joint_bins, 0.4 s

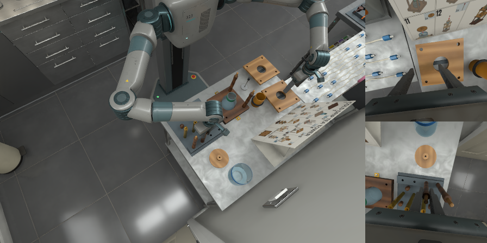R joints 91 48 -90 105 -89 90 -123, 598 -268 947, 0 0 -100, 0 -100 0, 21. L joints 90 52 -100 93 -91 80 -143, 633 364 873, 0 0 -100, -8 -100 0, 83. Torso joints 683. Base. Camera 805 -566 1901, -31 23 -92, 56 83 2

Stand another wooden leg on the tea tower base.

139 124 134 128 139 140 133 24 128 128 128 128 128 128 128 164 128 128 128 128
